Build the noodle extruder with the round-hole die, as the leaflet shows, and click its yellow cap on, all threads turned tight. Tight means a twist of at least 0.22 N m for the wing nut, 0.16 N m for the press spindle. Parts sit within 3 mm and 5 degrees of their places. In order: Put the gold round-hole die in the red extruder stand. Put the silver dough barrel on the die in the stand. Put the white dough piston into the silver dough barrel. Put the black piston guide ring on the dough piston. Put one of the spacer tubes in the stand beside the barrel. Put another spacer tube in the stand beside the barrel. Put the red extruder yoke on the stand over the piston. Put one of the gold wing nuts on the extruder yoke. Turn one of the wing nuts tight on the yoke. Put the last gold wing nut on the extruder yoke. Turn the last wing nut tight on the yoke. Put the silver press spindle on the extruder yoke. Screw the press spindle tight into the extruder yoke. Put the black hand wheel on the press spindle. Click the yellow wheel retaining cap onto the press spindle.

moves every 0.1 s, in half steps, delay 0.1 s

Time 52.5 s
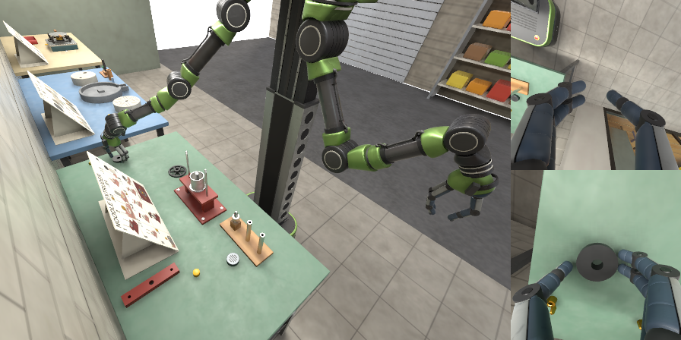C541 R331705498500600500594500466063t500458646i512539647m488538647e419607516 L638615355500600500584500445030t500524646i512477647m488477647e583616415

Rt500505500i500495500m500495500
Rt500505500i500495500m500495500
Rt500505500i500495500m500495500
Rt500501500i500495500m500495500
Rt500503499i500498499m500498499
Rt500509498i500494499m500495499
Rt500515497i500491498m500492498
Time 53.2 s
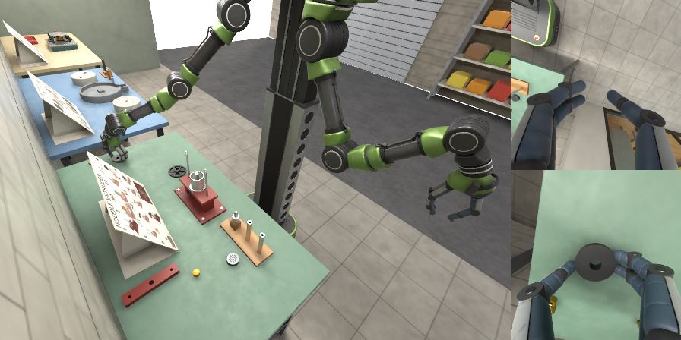C541 R331705498500600500594500466053t500463646i512533647m488533647e420607516 L638615355500600500584500445030t500524646i512477647m488477647e583616415

R500496502i500490498m500490498
R502476502t500514497i500489498m500489498
R508452498
R534434486498494500500
R560426472498490500500
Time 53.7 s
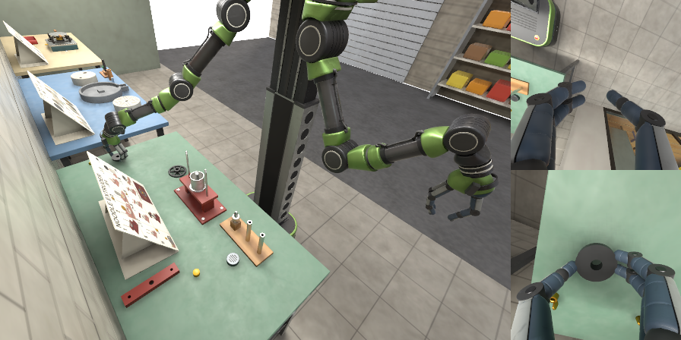C541 R332701497500600500594500466051t500465645i512533647m488533646e426613517 L638615355500600500584500445030t500524646i512477647m488477647e583616415

R586426460500484500500
R596428452500482500500
R602432446500480498500
R604434444500482498500
R604438444500482498500
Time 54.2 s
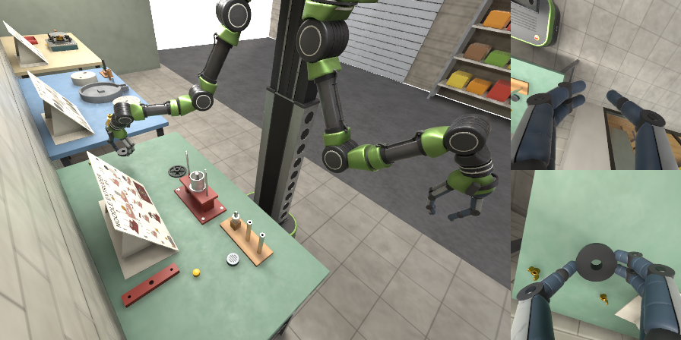C541 R351685488499600500598501478051t500465645i512533647m488533646e448624520 L638615355500600500584500445030t500524646i512477647m488477647e583616415

R606440444500482498500
R604442442500482498500
R604442440500482498500
R602442436500482498500
R600440434498482498500
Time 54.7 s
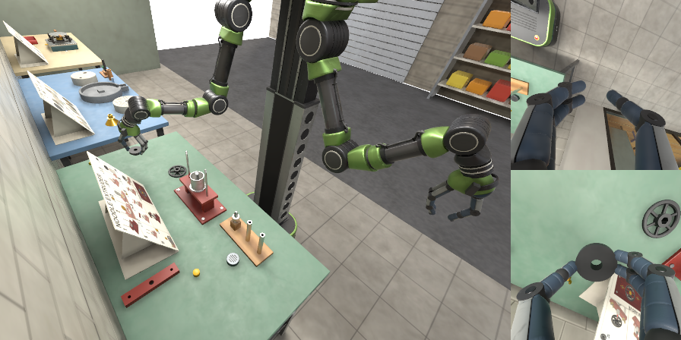C541 R373672475499600500600501492051t500465645i512533647m488533646e462628523 L638615355500600500584500445030t500524646i512477647m488477647e582616415

R596440432498484498500
R594440430500484498500
R594440426500484498500
R594442424500482498500
R596446424500482498500
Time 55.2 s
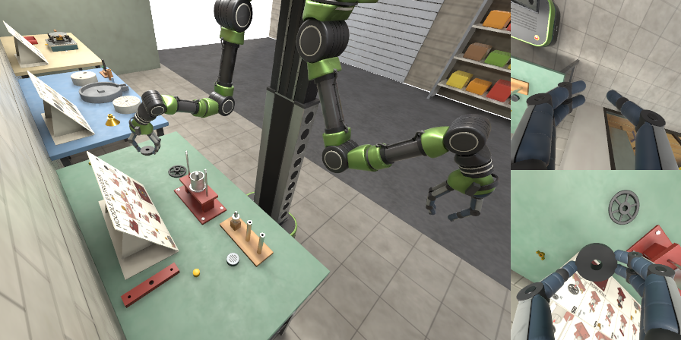C541 R395659459499600500600501504051t500465645i512533647m488533646e467628522 L638615355500600500584500445030t500524646i512477647m488477647e582616415

R596450422498484498500
R600456422498484498500
R602460424498484498500
R608470432500482500500
R612478440500482500500
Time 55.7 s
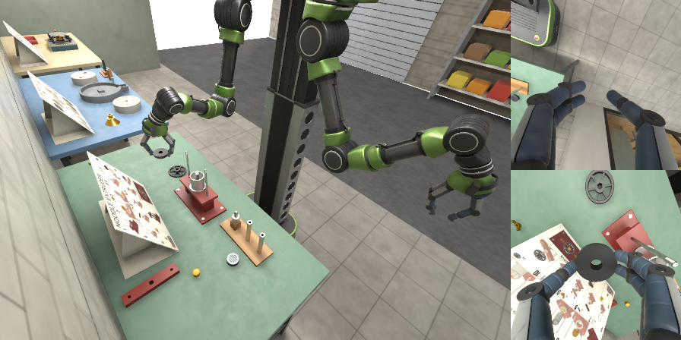C541 R417649442500600500598500517051t500465645i512533647m488533646e469628516 L638615355500600500584500445030t500524646i512477647m488477647e582616415

R620496461500480498500
R624512479500480498500
R618532494498482498500
R604548502498484498500 L500498504
R570558506
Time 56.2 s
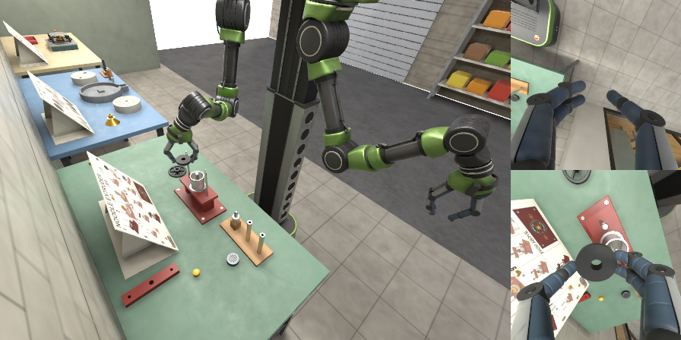C541 R443650435499600500595501531051t500465645i512533647m488533646e475629520 L638615355500600500584500445030t500524646i512477647m488477647e582616415

R538558506500494498500
R514542504
hold
hold
hold
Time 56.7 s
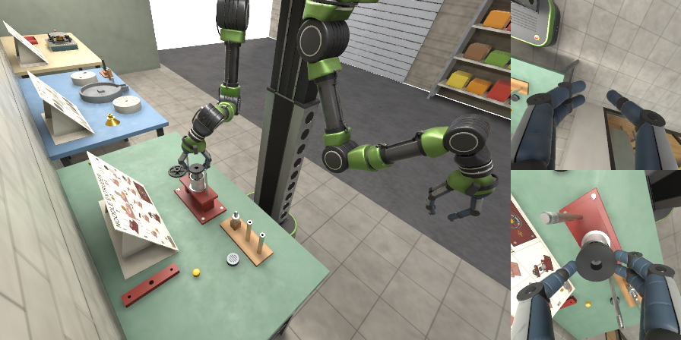C541 R450660435500600500594500535051t500465645i512533647m488533646e476629523 L638615355500600500584500445030t500524646i512477647m488477647e582616415

hold
R500500502
R500504500
R500508498
R500512498
R500512500500500502500
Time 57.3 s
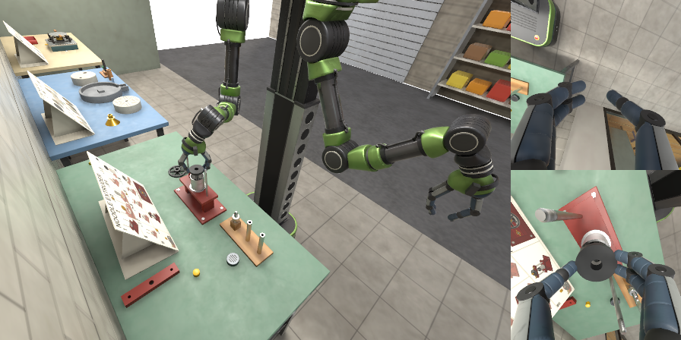C541 R450661434500600500594500535051t500465645i512533647m488533646e476629523 L638615355500600500584500445030t500524646i512477647m488477647e582616415

R500512502
R500512504
R500514504
R500514504
R500512502
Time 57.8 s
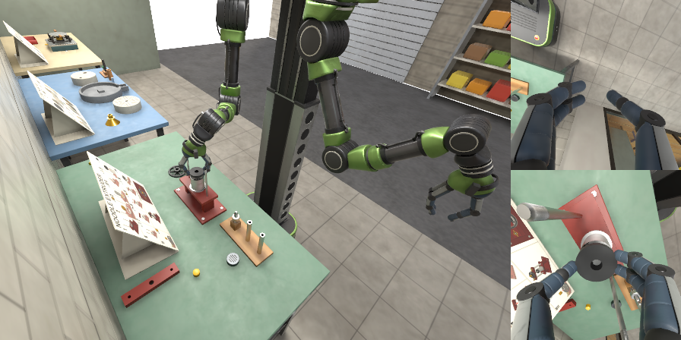C541 R450665434500600500594501535051t500465645i512533647m488533646e476629524 L638615355500600500584500445030t500524646i512477647m488477647e582616415

R500512502
R500512502
R500512504
hold
hold
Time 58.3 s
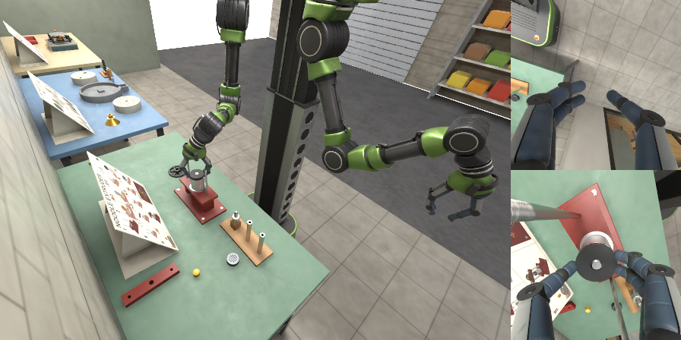C541 R450667434500600500594501535051t500465645i512533647m488533646e476629525 L638615355500600500584500445030t500524646i512477647m488477647e582616415

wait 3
Rt500507499i500493499m500493499
Rt500501500i500499500m500499500
Rt500499500i500501500m500501500
Rt500498500i500503500m500503500
R500500502t500497500i500504500m500504500
Rt500494500i500507500m500507500
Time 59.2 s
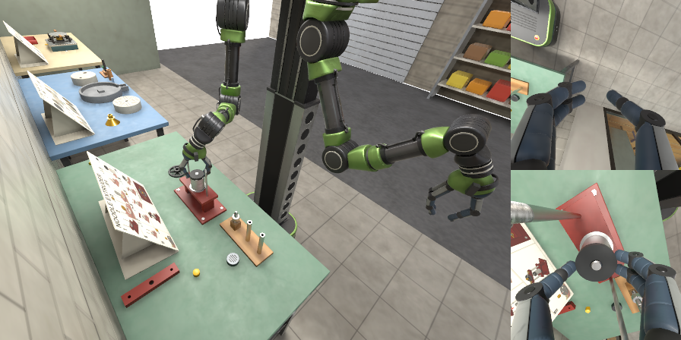C541 R450667435500600500594500535055t500463645i512535647m488535646e476629525 L638615355500600500584500445030t500524646i512477647m488477647e582616415

Rt500493500m500507500
Rt500495500i500505500
Rt500498500
hold
R502490502
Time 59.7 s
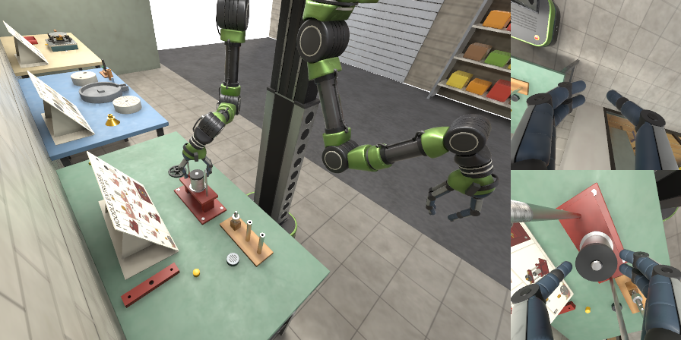C541 R450667434499600500594501535069t500456645i512542647m488542646e476629525 L638615355500600500584500445030t500524646i512477647m488477647e582616415

R504470500
R514456490500498500500
R538456468500496500500
R562468448500494500500
R580488432500492498500
